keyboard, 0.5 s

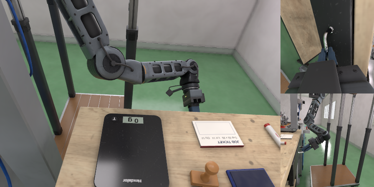R 264 544 463, 13 55 -82, 1 -83 -56, 12. Camera 1339, 6 66 75, 100 -8 0

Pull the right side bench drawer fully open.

> a1 w79 i2 q3 l2 x11
